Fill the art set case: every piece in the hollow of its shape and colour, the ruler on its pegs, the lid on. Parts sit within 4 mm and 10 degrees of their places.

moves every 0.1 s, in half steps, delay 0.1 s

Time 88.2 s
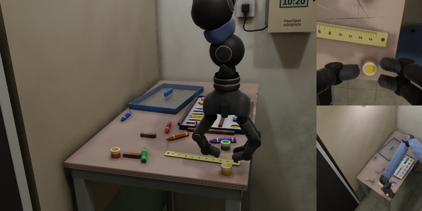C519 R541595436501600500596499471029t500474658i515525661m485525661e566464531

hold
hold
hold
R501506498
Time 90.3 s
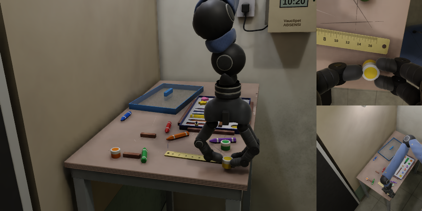C519 R543599442500600500596500471017t500479658i515519660m485519659e570466535

R531454593m500496499e592452576
R532466598e601464572
R532484598e605480565
R530494597e603482557
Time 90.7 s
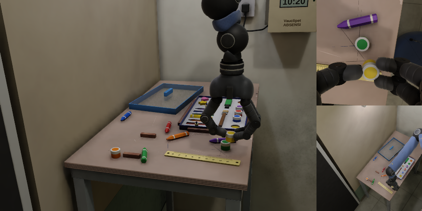C519 R549591463499600500596501471017t500479658i515519660m485519660e590457551

R530500597500502500500e605482551
R530510597
R533520597
R530522586
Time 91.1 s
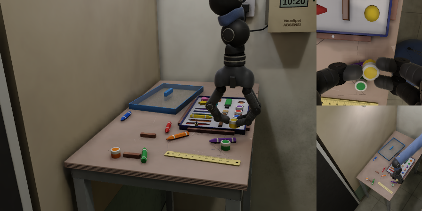C519 R557592488500600499595500470017t500479658i515519660m485519660e618454564

R524520573
R517514550
R512508531501502498500e525494508
R507502516
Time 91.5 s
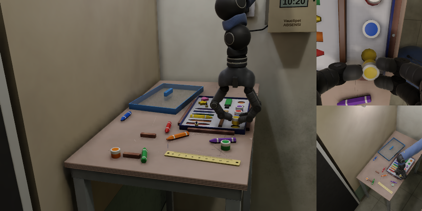C519 R562597503500600499595500470017t500479658i515519660m485519660e629454567

hold
R501496498502500501500
hold
R502498497
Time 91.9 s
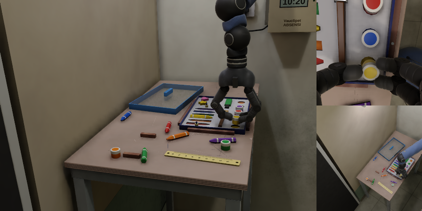C519 R562597505500600500595500469017t500479658i515519660m485519660e630454567

R499502497498500499500
R497504498
R497504498497500498500
R498504499
